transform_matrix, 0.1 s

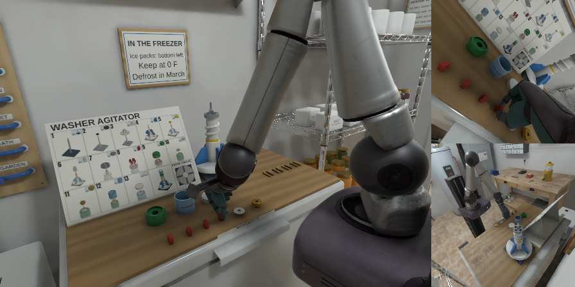R 384 110 37, -4 -20 -98, 98 -18 0, 1, tips 15 36 124, 16 60 125, 6 44 72, -10 40 64, -21 40 58. Base. Camera -32 487 432, 71 -63 -33, -67 -74 -4
matrix: 0.178 0.983 -0.038 0.384 0.963 -0.182 -0.200 0.110 -0.203 -0.001 -0.979 0.037; gripper: 0.001; thumb: 0.015 0.036 0.124; index: 0.016 0.060 0.125; middle: 0.006 0.044 0.072; ring: -0.010 0.040 0.064; little: -0.021 0.040 0.058
base: 0.000 0.000 0.000

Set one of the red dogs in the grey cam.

matrix: 0.178 0.983 -0.038 0.384 0.963 -0.182 -0.200 0.110 -0.203 -0.001 -0.979 0.040; gripper: 0.000; thumb: 0.017 0.054 0.117; index: 0.019 0.043 0.119; middle: 0.006 0.044 0.069; ring: -0.010 0.040 0.061; little: -0.021 0.040 0.056
